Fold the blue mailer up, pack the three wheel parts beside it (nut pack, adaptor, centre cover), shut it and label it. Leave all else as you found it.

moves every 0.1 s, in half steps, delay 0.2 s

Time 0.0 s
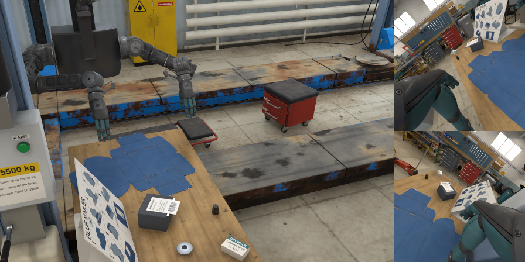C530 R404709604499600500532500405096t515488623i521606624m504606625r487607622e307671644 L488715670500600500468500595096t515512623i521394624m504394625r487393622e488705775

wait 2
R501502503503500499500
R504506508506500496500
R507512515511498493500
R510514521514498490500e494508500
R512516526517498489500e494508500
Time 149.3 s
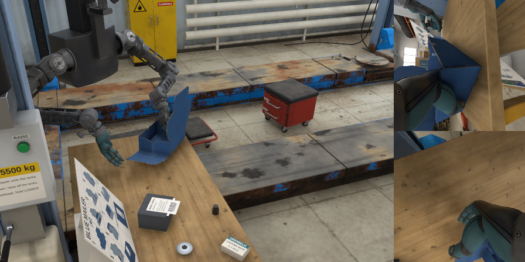C530 R417744601580539454481589542058t515512625i521584625m504587625r487587622e298689619 L474758688569571484528495596004t517460623i521440625m505441623r488444620e460721808

R569484491475476474500t500496500i500502500m500501500r500501500
R557470506485476477500i500502500 L499508502507500494500
R534462517493478485500 L498508499516500491500
R513472511496486492500 L497508497520500492500
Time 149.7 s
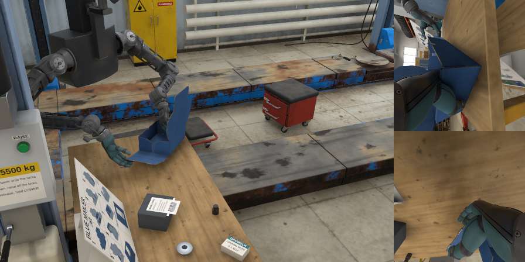C530 R430739601592516466492597524065t515507625i521587626m504587625r487588622e301694619 L474758688569570485528492596004t517460623i521440625m505441623r488444620e460721807

R506486507503494499500t500498500i500502500m500502500r500501500 L497508497520500492500
R512476513523500508500r500501500 L500508500514500492500
R523456523539502514500t500497500i500503500m500503500r500503500
R531444531548502520500
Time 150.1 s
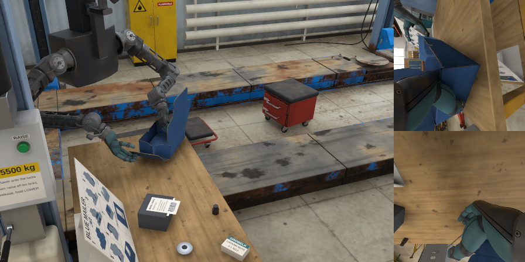C530 R433734603594517472491595529069t515505625i521589626m504589625r488590622e303693618 L473758687572569493528480594004t517459623i521439625m505441623r488445620e461721802

R530448530546502519500m500502500
R518468520529502513500
R505492508r499500500
R499502502502500501500
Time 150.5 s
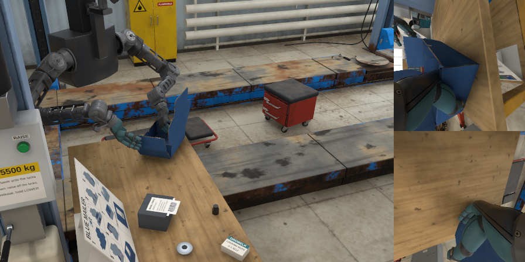C530 R438725609591536478481581556073t515503625i521591626m504591625r488592622e313696616 L473758687572569493528480594004t517459623i521439625m505441623r488445620e461721801

hold
hold
R513490524516516508500r499499500 L499508502506500496500
R527480548532530516500t500498500i500502500m500502500r499501500 L500508500510500495500
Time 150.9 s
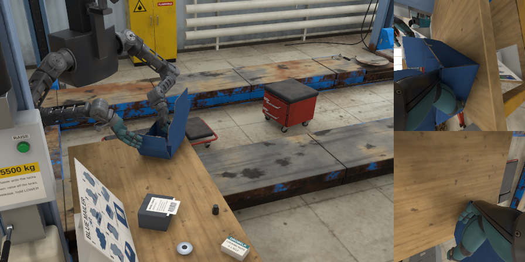C530 R438725609591536479481581556073t515503625i521591626m504591625r488592622e314696616 L473758687572569493528480594004t517459623i521439625m505441623r488445620e461721801

R533484561536532517500
R528496563532530516500t500497500i500503500m500503500r499503500
R525512565532528516500r500503500
R525524565531524514500t500499500i500501500m500499500r500501500
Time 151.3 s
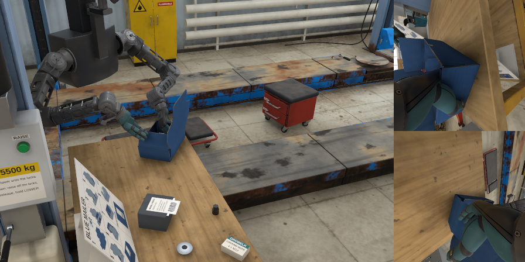C530 R444723621579553470487562577077t515501625i521593626m504593625r487593622e325700616 L473758687573568496527476593004t517459623i521439625m505441623r488445620e462720799

R524532556529520513500t500505500i500497500m500497500r501499500
R521536546527518512500t500512501i500493501m500496500r500495500
R519538537524518511500t501522500i500488501m500495500
R516538527520516509500t501529497i499484499m500492499r500497500
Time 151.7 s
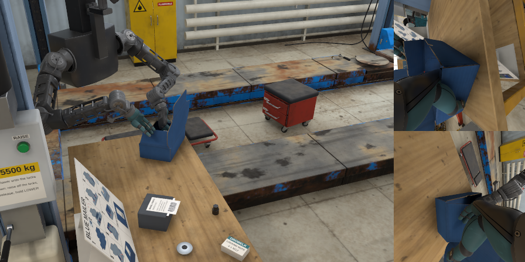C530 R449729633568567472496543590070t515504625i521590626m504589625r487593622e334705619 L473758687573568497527476593004t517459623i521439625m505441623r488445620e462720799

R509526516512510507500t501520497
Rt499485500i500512499m500503500
Rt499476501i501518500m500508501 Li499517493m500503499
Ri501521500
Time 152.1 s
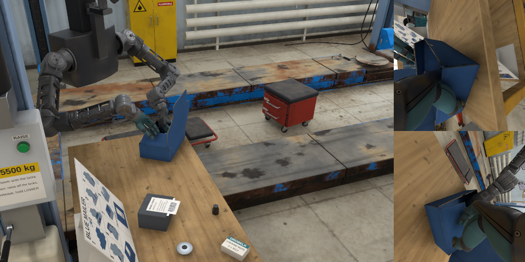C530 R451735637563573473501533594037t516527623i520575625m504583625r487590622e337708621 L473758687573568496527476593004t517459623i521439625m505441623r488445620e462720799

Ri501516498m500502500
hold
R499502502i501507499
Ri501504500
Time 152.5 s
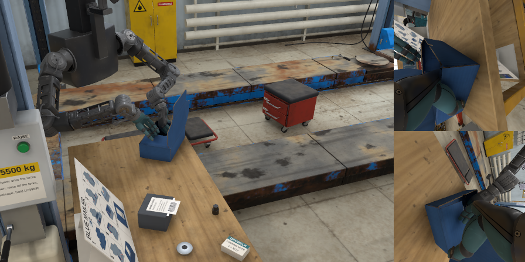C530 R451735636563573473501533594072t515505624i521594624m504589625r487590622e337708621 L473758687573568496527476593004t517459623i521439625m505441623r488445620e462720799

Ri501502500
Ri501499500
R501504503502502501500t500503500i500494501m500497500r500497500
R504516508509508503500i500492501
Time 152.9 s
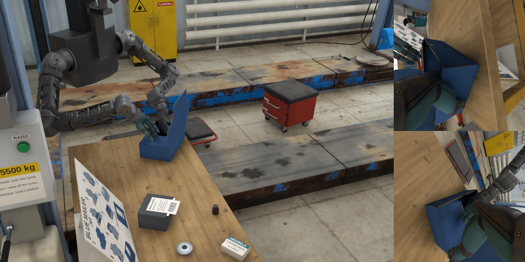C530 R451735637563573473501533594073t515504624i521595624m504589625r487590622e337708621 L473758687573568496527476593004t517459623i521439625m505441623r488445620e462720799

R507526511515512505500t500506500i500494501m500499500r500495500
R509530510517514506500t501517500i500490501m500496500
R510530508516514508500t501522498i500489500m500494499r500495500
R509532505516514508500t502530495i500483499m500489499r500496500
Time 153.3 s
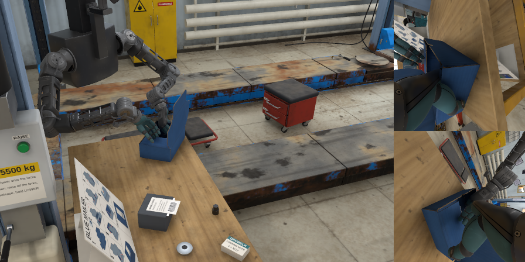C530 R452739638558578476508524597060t515511624i521586626m504587625r487585622e338711623 L473758687573568496527476593004t517459623i521439625m505441623r488445620e462720799

R508534501514514507500i500485498m500489499r500494500
R510536497512512509500t499488502i501500500m500497501
R511538493512512509500i501503501m500498501r500494500
R510540491510510508500t503473506i500505501
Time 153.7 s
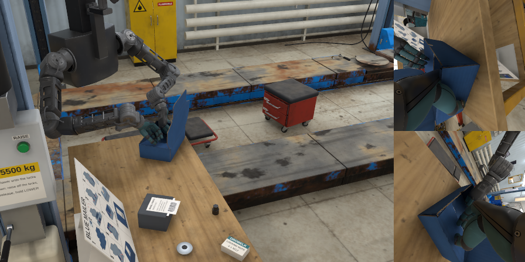C530 R454746639551584480516514598018t513539619i521570624m504575624r487579622e341713625 L473758687573568496527476593004t517459623i521439625m505441623r488445620e462720799

R509540482507508509500t504481505i500498500m500496500r500495500
R506538477506506507500t506479504
R503544474506504507500t506487504i500495500m500495500r500495500
R501548473506504507500t507491503i500498500m500499500r500496500
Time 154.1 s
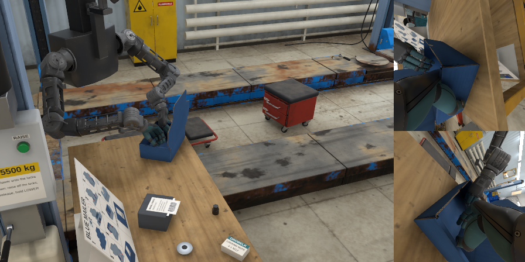C530 R456749639547587482521509597023t508535621i521573625m504573625r487574622e344714626 L473758686573568497527475593004t517459623i521439625m505441623r488445620e462721798

R502552467508504507500t508499502i500495500m500498500r500494500
R501554462509506510500t509501501i500492498m500496499
R498548459508508507500t509503500i499488497m500493498r500495500
R494542457511506504500t508507497i499484495m500490497r500495500
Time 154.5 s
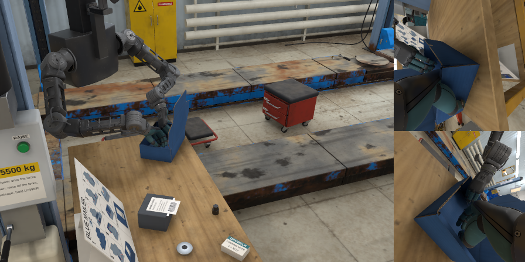C530 R458753638543589483524507597002t509551617i521568625m504570625r487568622e347715627 L473757686573568498526475593004t517459622i521438625m505441623r488445620e462721797

R494542459515504501500t506503499i499486496m500490498r500495500
R492540463515502499500t505496503i500490497m500492498r500496500 L500510511
R490540469513500498500t504489507i500493499m500492499r500497500 Lt501476488r500501500
R489540472513498498500t504485509i500495500m500493499r500497500
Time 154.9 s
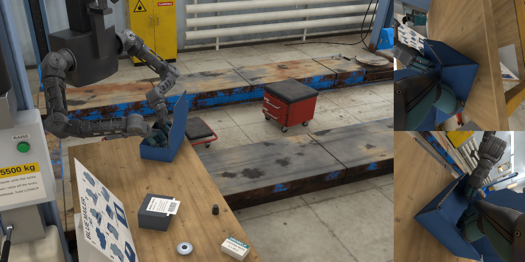C530 R459753635541590486528502596000t512564612i521561623m504567625r487562622e348715628 L473757686573569498526475593004t518458622i521438625m505440623r488444620e461721797

R489540472514498497500t503481510i500497501m500494499r500497500
R489540472514498497500t503479510i500498500r500497500 L502510513499504496500
R489540472512498496500t504481509i499496499m501493498r500497500
Rt504483508i499494499m501492498r500497500
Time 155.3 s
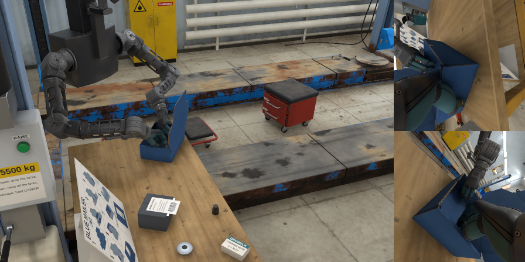C530 R459753635544589491528496596000t512564614i522562625m503567626r487559622e347716628 L473757686573568499526474593004t518457622i521437625m505440624r488444621e461721797

Ri499493499
Rt504485507i499492498m501491497r500498500
Rt504486507
Rt504483508i500494498m500492497
Rr500499500
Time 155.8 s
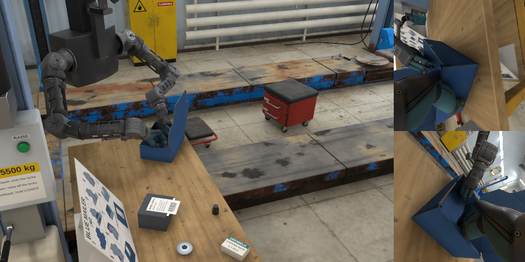C530 R460753635545589492527495596000t512564614i521561625m504566627r487555622e347716628 L473757686573568499526474593004t518457622i521437625m505440624r488444621e462721797

R488542474506498500500
Ri499494499
R489542472503498499500
R491544471491496490500
R494544470478494484500m501491497
R495546468473494480500t503483508r500499500
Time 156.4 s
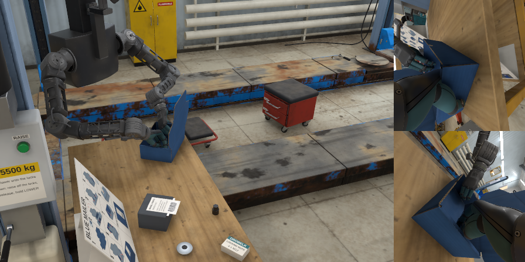C530 R460753634547587489527498596000t512564614i522562626m503566627r487555622e346716628 L473757686573568499526474593004t518457622i521437625m505440624r488444621e462721797

R495548468472494479500
R492552469473494480500i499493498
R491556471475492482500m501491497e469512504
R489564472475492487500t505485507
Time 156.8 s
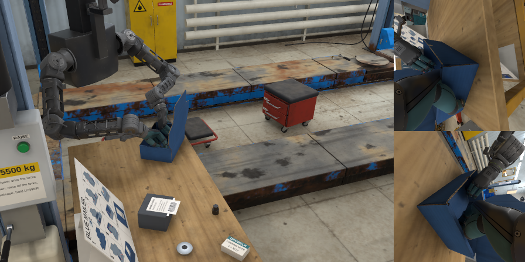C530 R461753633560574471525517595000t510563615i521560626m503566627r487554622e340718628 L473757686573568499526474593004t518457622i521437625m505440624r488444621e461721796

R489568472480494491500
R486564474
R485560471503494499500
Rt507490505
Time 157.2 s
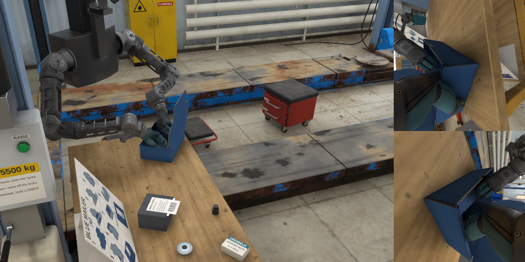C530 R462757634565565460525531592000t508558618i521556624m503563627r487554622e338719628 L473757686573569499526474593004t518456622i521436626m505439624r488443621e461721796

R483532464510494497500t507491504i500498500m501493497
R483522464518494498500r500499500
R483514464523496500500
Rt507492504i500497499m500492497
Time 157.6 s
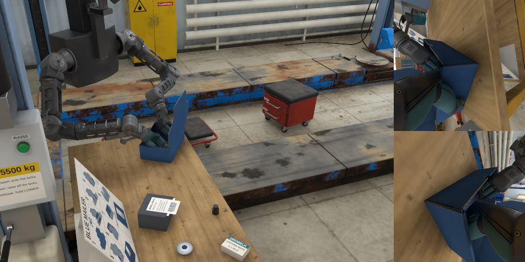C530 R462757634564567462525529592000t508559618i521555625m504564627r487553622e338719628 L473757685573568499526474593004t518456622i521436626m505439624r488443621e461721796

R487516465512494496500t507493503m500491496
Rt507494502i500496498
Rm501490496r500499500
R490514475502494501500t507496502i500495498
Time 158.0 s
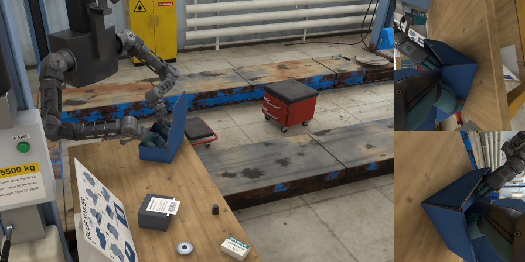C530 R461757634564569466526523594000t509560618i521554624m503564628r487553622e338719628 L472757685573569499526474593004t518455622i521435626m505438624r487442621e461721795

R492502497492496510500t507497502m501489496 L506514517
R494488517483498517500 L506514513
R497472525478498520500t506500500i499495498 L503512510
R498466523476502519500i499496499m500491496 L502512505
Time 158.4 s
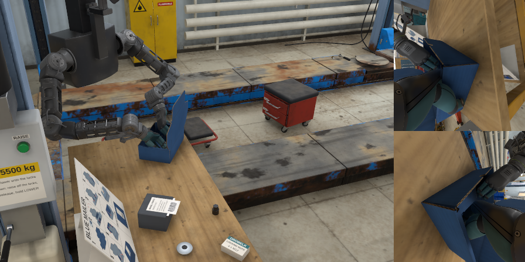C530 R460756634558570459525533591000t511557619i521552624m504562628r488552622e341717628 L472757685573568498526474593004t518456622i521436626m505439624r488443621e462721796

R491466514474506518500t505495502i499499500m500492496r500502500
R485468507473506520500t505484504i500505501m500496497r500506500 L501512504t501477487i499518493m499504498r500501500
R486472503477506517500t504479506i500507502m501498498r500507500
R490478505483506513500t504478505i500510502m501501499r500508500
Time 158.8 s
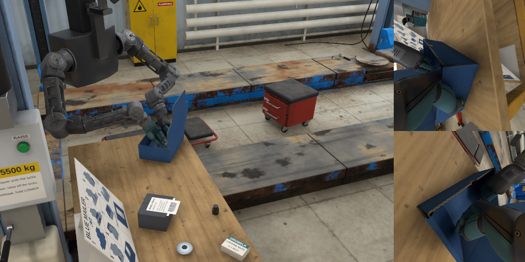C530 R458749637546568443521554582000t511554619i521551624m503560627r488554622e348713626 L472757685573569497527475593004t518457622i521437625m505440624r488443621e461721796

R490486503490504509500
R494490500t502490501i500509501m500505500r500506500
R494492500497500501500i501507500
R492494499497500503500t500494500i501509500m500506500r500506500
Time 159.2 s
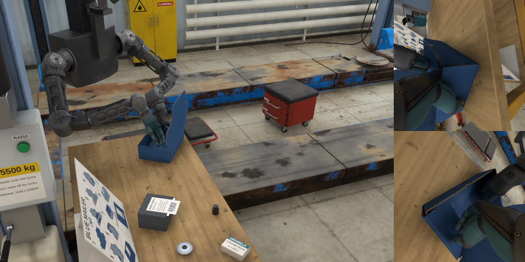C530 R456745637540566436519562576014t515532624i520561625m504561626r487562622e352711626 L472757685573569497527475593004t518457622i520437625m504440623r487443621e461721796

R494496498499502504500i501508500
R497496497t500494500i500509500m500506500r500506500
R496496499499502502500i500507500
R494494498t500494500i500508500m500505500r500505500
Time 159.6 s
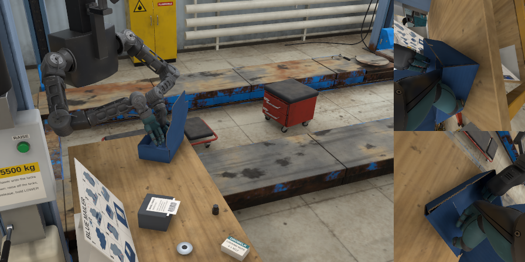C530 R455743636538566435519563575027t515527624i521570625m504567626r487568622e352710625 L472757685573569497527475593004t518457622i520437625m504440623r487443621e461721796

R496494499497502503500
R497496497t500494500i500507500m500505500r500505500 Lt501476487i500517494m501503499r500501500
R498496499
R496496499499500502500t500494500i500507500m500506500r500506500
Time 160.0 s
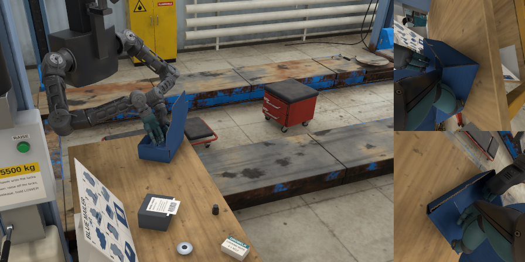C530 R454741635536565433519565574039t515521624i521577625m504573626r487573622e352709625 L472757685573569497527475593004t518457622i521437625m504440623r487443621e461721796

R497496497502500501500
R496498494504500499500t500495500i500506500m500505500r500505500 Lr500500499
R496498494504500499500t500496500
R496498494504500499500t500495500i500505500m500505500r500505500
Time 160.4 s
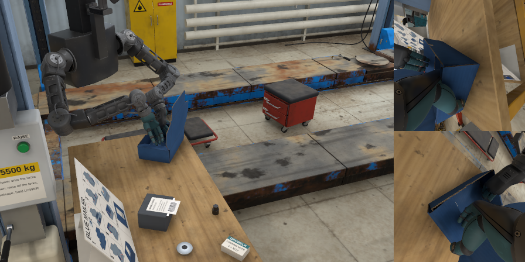C530 R454740634536566434519564575051t515515624i521584625m504579626r487579622e352709624 L472757685573568497527475593004t518457622i521437625m505439624r487443621e461721796

R496500494504500499500 Lr500502499
R496500494504500499500t500494500i501505500m500506500r500506500
R497500497504500499500
R498498495505500498500t501494500i501506500m500506500r500506500
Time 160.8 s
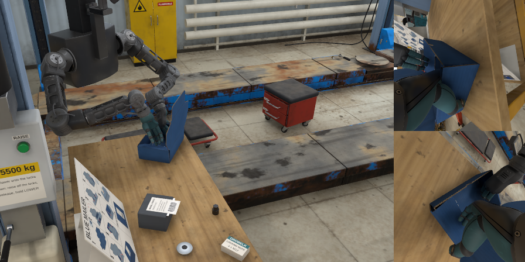C530 R453740633536568437519561577061t514510624i520589625m504584626r487584622e350709624 L472757685573568497527475593004t518457622i521437625m505439624r487443621e461721796

R498498495507500498500
R498500495t500494500i501506500m500505500r500505500
R498500495504500499500t500496500
R498500495504500499500t500494500i501506500m500505500r500505500
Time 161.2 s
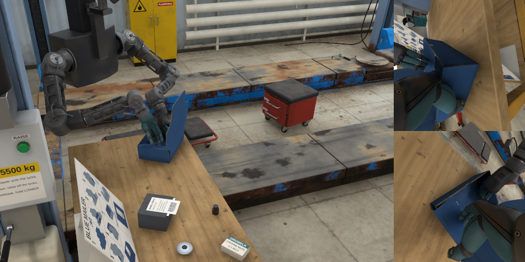C530 R453739632537570439520558579073t515504624i521594625m504590626r487590622e349708623 L472757685573569497527475593004t518457622i521437625m505439623r487443621e461721796

R498500495504500499500
R498502495504500499500i500503500
Ri500500499
Ri500498500
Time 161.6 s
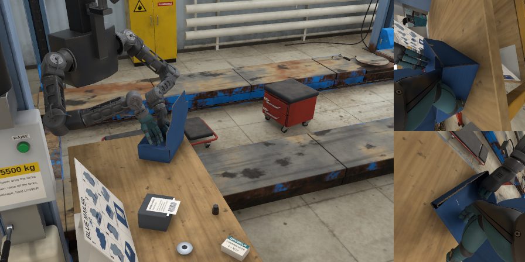C530 R452739630537572442520555581084t515498624i522600625m504594626r487595622e348708623 L472757685573569497527475593004t518457622i521437625m505439623r487443621e461721796

Ri500497500
hold
R499504502504502499500t500502501i500497501r500498500
R498516506518504496500t500508501i500494501m500498500
R497526508532504495500t500516501i500491502m500496500r500496500
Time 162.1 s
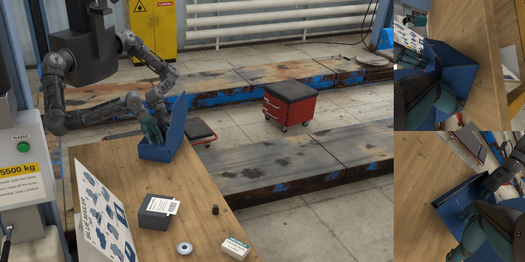C530 R452739630537573443520554582083t515498624i521598625m504595626r487595622e348709623 L472757685573569497527475593004t518457622i521437625m505439624r487443621e461721796

R498528506536504494500t501525499i500486501m500493499
R501526504534504495500t501523498i500487500m500493499r500496500
R502526501527504497500t501523496i500485499m500490499r500496500
R503524499520502499500t499488500i501500499m500496501r500494500 Lt501475487m500502500r501501500
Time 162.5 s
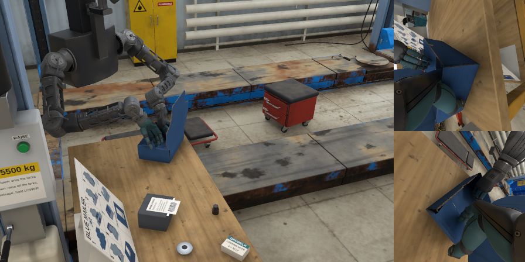C530 R452744632539583459525533591056t516517625i520586627m504589625r487591622e344712624 L472757685573569497527475593004t518457622i521437625m505439624r487443621e461721796

R504524501518500498500t499482500
R504522501518500498500i501504500m500498501r500494500
R503520499518500498500t500494500
R504516499513500498500t500501500i500500499m500498500r500494500
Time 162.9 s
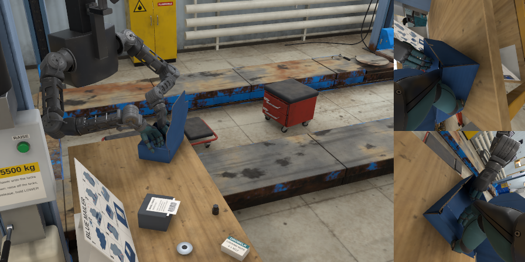C530 R453750632539588473526518595056t515512624i521583625m504584626r487585622e343715626 L472757685573568497527475593004t518457622i521437625m505439624r488443621e461721796

R504514499509500499500t501510500i500496500m500499499r500495500
R505514498506500500500
R503514497504500501500t500509499i500495500m500499499r500497500
R505512498504500501500t500506500i500495500m500497500r500497500
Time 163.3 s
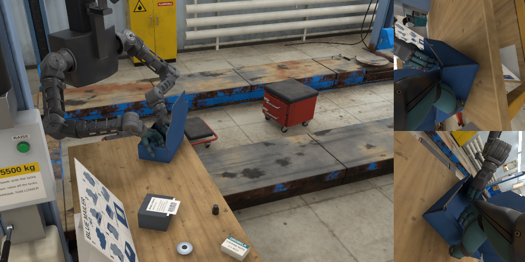C530 R454753632540590481526509596053t515514624i521582625m504581625r487579622e344716627 L472757685573568497527475593004t518457622i521437625m505439624r488443621e461721796

R504512495504500499500t500505500i500495500m500497500r500497500
R505510493t500504500m500496500r500497500
R505512493502502501500t500504500i499495500m500497500r500496500
R507512494501500503500t500504499i499495499m500496500r500496500 Lt502475486m500503499
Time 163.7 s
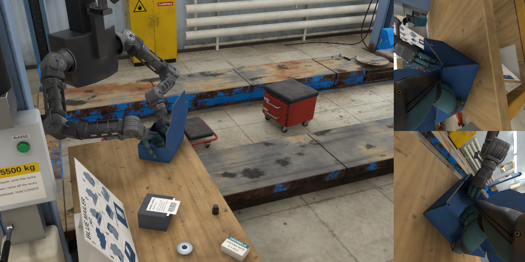C530 R455755631540590484526505596042t516522624i521578625m504578625r487576622e346717628 L472757685573568497527475593004t518457622i521437625m505439624r488443621e461721796

R507514494i500495499r500496500
R507512494500500500500t500503500i500495500m500497500r500497500
R505506493503502497500t500502500i500496500m500498500
R505502493506500496500t500503500i500496500m500498500r500498500
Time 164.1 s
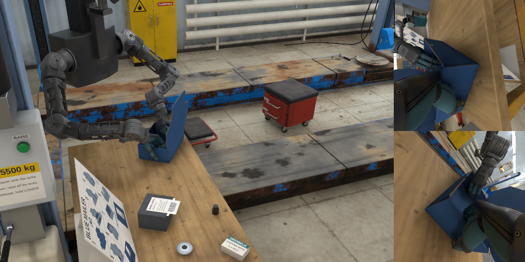C530 R456758630539591485526505596033t516526623i521574625m504574625r487571622e348717629 L472757685573568497527475593004t518457622i521437625m505439624r488443621e461721796

R501500496508500496500t500505499i500494499m500497500r500498500
R501498498508500496500t500506499i500493499m500496500r500498500
R499500497508500496500t500506499i500492499r500498500
R499498496508500496500t500506499i499491499m500496499r500497500
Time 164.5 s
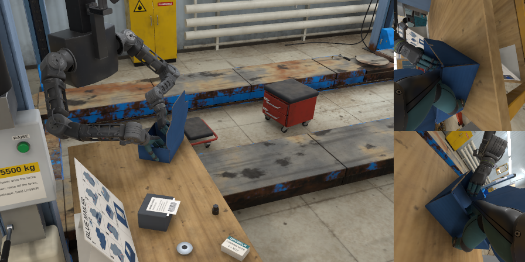C530 R457758629541590489526499596028t516530623i521573625m504572625r487569622e348718630 L472757685573568497527475593004t518457622i521437625m505439624r488443621e461721796

R499498496508502496500t500506499i499490499m500495499
R499498496506502496500t500507498i499489498m500494499r500496499
Rt501509498i499489498m500494499r500495499
Rt501511497i500488497m500493498
